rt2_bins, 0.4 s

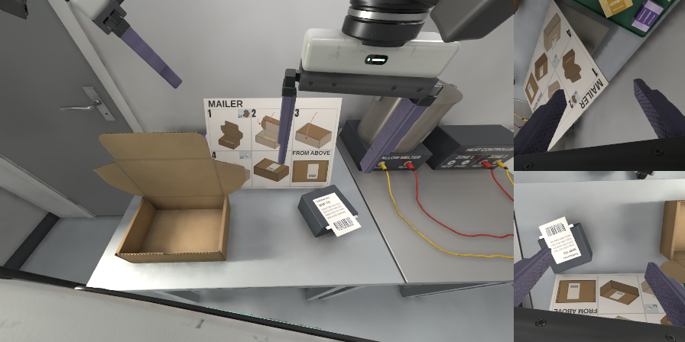R 366 -69 1167, 0 0 -100, 0 100 0, 128. L 552 290 1216, 37 -34 -87, 68 73 0, 92. Base. Head 9 49. Camera 147 11 1369, 65 10 -75, 15 -99 0

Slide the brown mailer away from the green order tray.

0 127 132 124 128 127 129 0 128 128 128 128 128 128 72 128 128 128 128 128
